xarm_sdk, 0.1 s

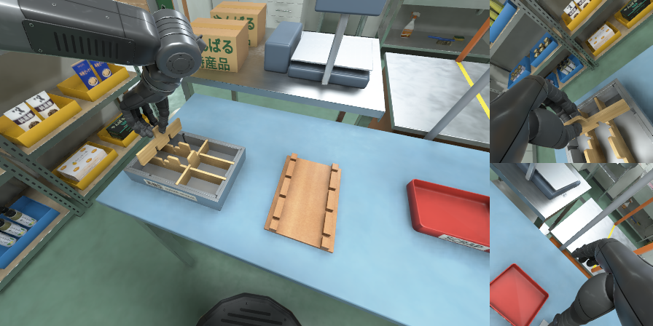R 399 -436 303, 0 0 -100, 100 0 0, 96, tips 15 -12 123, 21 106 124, 4 106 125, -13 107 122, -28 104 102. L 496 277 131, -9 5 -100, -18 -98 -3, 2, tips 15 -38 124, 21 -55 126, 3 -56 125, -13 -49 122, -28 -51 110. Base. Camera 162 10 449, 62 11 -78, 14 -99 -3
right.set_servo_cartesian([398.8, -436.3, 302.8, -179.8, -0.1, 90.0])
right.set_gripper_position(850)
right.move_thumb(15.0, -12.1, 123.1)
right.move_index(21.1, 105.7, 124.2)
right.move_middle(4.0, 106.3, 125.3)
right.move_ring(-12.5, 106.7, 121.6)
right.move_little(-28.1, 104.4, 102.2)
left.set_servo_cartesian([495.6, 277.1, 131.5, -178.2, 5.4, -10.5])
left.set_gripper_position(19)
left.move_thumb(14.7, -38.1, 124.3)
left.move_index(21.2, -54.7, 125.6)
left.move_middle(3.5, -55.9, 124.7)
left.move_ring(-12.6, -49.3, 121.6)
left.move_little(-27.9, -50.9, 109.6)
base.move(0.0, 0.0, 0.0)

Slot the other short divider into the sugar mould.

right.set_servo_cartesian([399.0, -436.2, 302.9, -179.9, -0.1, 90.0])
right.move_thumb(14.9, -12.0, 123.1)
left.set_servo_cartesian([495.6, 276.0, 123.8, -177.9, 5.0, -10.9])
left.set_gripper_position(0)
left.move_thumb(15.7, -46.9, 121.1)
left.move_index(20.4, -49.0, 123.5)
left.move_middle(3.7, -53.5, 123.6)
left.move_ring(-12.6, -48.9, 121.6)
base.move(0.2, 0.1, 0.0)
